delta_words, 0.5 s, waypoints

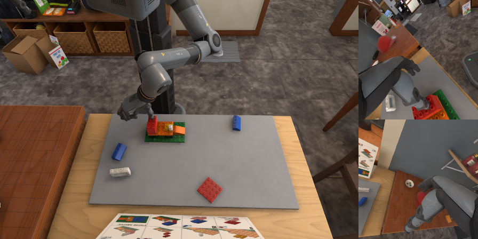R -424 266 487, 0 100 -1, -45 0 -89, 96, tips 17 -13 122, 29 106 123, 6 107 125, -18 107 121. L -169 647 480, 4 100 -5, 100 -5 -5, 80, tips 14 4 123, 28 -93 125, 6 -93 124, -13 -40 66. Base. Camera 743, -1 81 58, 100 2 0

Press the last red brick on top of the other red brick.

R right 4 down 1 near 7 tipaway 0t500500500 L right 6 down 8 near 3 tipaway 2 tipleft 3 close 20t506490501i500500500m500500500r500500500 B500500501
